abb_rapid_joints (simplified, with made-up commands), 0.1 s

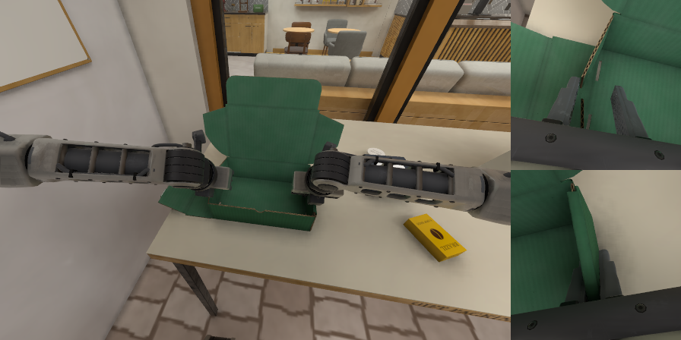R joints 73 35 -92 108 44 -78 83, 489 -112 26, 49 -3 -87, -6 -100 0, 9. L joints 83 45 -102 120 38 -71 85, 479 140 61, 61 -3 -79, -6 -100 0, 40. Torso joints 347. Base. Head 5 43. Camera 121 7 446, 73 6 -68, 9 -100 0
T_ROB_R: MoveAbsJ [73.4,35.0,-92.3,108.5,44.0,-78.2,82.9], v10, fine, tool0;
T_ROB_R: g_MoveTo 9.3;
T_ROB_L: MoveAbsJ [82.7,44.8,-101.5,120.3,38.5,-71.2,84.6], v10, fine, tool0;
T_ROB_L: g_MoveTo 39.5;
Set_torso [346.9];
Set_base [0.0,0.0,0.0];
Set_head [5.0,42.9];

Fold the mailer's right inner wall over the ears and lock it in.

T_ROB_R: MoveAbsJ [72.5,35.1,-93.0,108.0,42.5,-77.1,83.3], v80, fine, tool0;
T_ROB_R: g_MoveTo 8.6;
T_ROB_L: MoveAbsJ [85.9,48.9,-100.7,126.8,39.1,-72.6,81.5], v300, fine, tool0;
Set_torso [345.7];
Set_base [0.1,0.1,0.0];
Set_head [4.9,42.9];
